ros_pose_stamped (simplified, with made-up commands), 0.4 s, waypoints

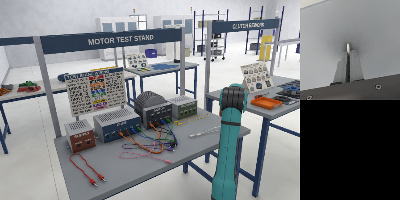R 468 -541 22, 1 21 -98, -100 4 0, 3. Base. Camera -438 643 735, 82 -46 -33, -51 -86 -5
pose: {position: {x: 0.4679, y: -0.5405, z: 0.0224}, orientation: {x: -0.688, y: 0.718, z: 0.072, w: 0.077}}
gripper: {position: 0.0034}
base: {forward: 0.0000, left: 0.0000, turn_left: 0.000}

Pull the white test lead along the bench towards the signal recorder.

pose: {position: {x: 0.4682, y: -0.5427, z: 0.0235}, orientation: {x: -0.688, y: 0.718, z: 0.073, w: 0.077}}
gripper: {position: 0.0434}
